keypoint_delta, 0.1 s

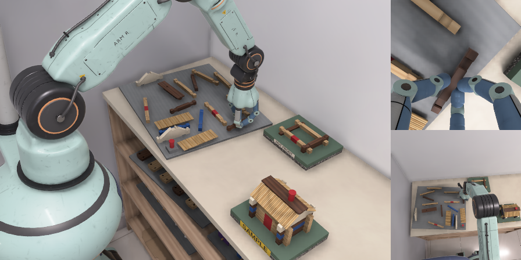R 149 791 1030, 3 99 10, 58 7 -81, 8, tips 0 -16 146, 7 7 144, -7 7 144. Base. Camera 828, 0 63 78, 100 0 0

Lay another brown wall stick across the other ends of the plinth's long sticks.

R527475494505500496496499508t500512494i495492496m505492496
